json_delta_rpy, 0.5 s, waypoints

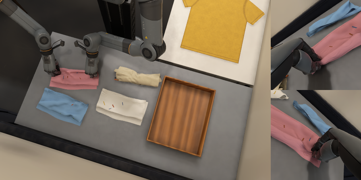R 405 -195 21, 6 8 -100, 97 23 7, 0, tips 15 42 123, 24 54 126, 6 56 124, -13 49 121. L 357 -6 20, 9 -5 -99, -97 -24 -8, 0, tips 16 -35 124, 24 -51 125, 6 -51 125, -13 -48 121. Base. Camera 603 350 1165, -19 -6 -98, -30 95 0

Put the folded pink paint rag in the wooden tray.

{"right": {"position": {"x": 0.8, "y": 0.1, "z": 3.2}, "rotation": {"roll": 0.0, "pitch": 0.2, "yaw": 0.1}, "thumb": {"thumb_x": 5.2, "thumb_y": 25.5, "thumb_z": -11.8}, "index": {"index_x": -1.1, "index_y": -17.1, "index_z": -7.3}, "middle": {"middle_x": 0.0, "middle_y": -5.9, "middle_z": -2.7}, "ring": {"ring_x": -0.4, "ring_y": -0.6, "ring_z": -0.1}}, "left": {"position": {"x": 1.4, "y": 1.7, "z": 4.4}, "rotation": {"roll": 0.1, "pitch": 0.2, "yaw": 0.0}, "thumb": {"thumb_x": 4.0, "thumb_y": -27.7, "thumb_z": -11.2}, "index": {"index_x": -1.0, "index_y": 16.7, "index_z": -7.6}, "middle": {"middle_x": 0.0, "middle_y": 8.6, "middle_z": -4.3}, "ring": {"ring_x": -0.5, "ring_y": 0.6, "ring_z": -0.4}}}
